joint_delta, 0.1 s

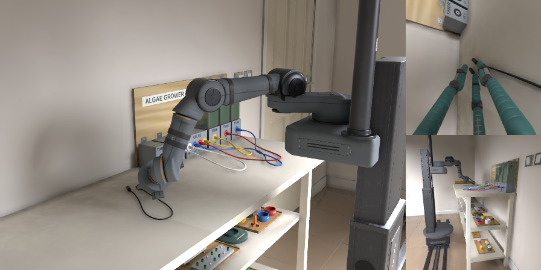R joints -27 -37 84 72 130 -81 -152, 607 297 905, 75 -49 -44, -66 -60 -45, 29. Torso joints 864. Base. Camera -342 1322 1414, 55 -80 -24, -83 -56 -1

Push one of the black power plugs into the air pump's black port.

R525484517476493503491504 T506 B500500500
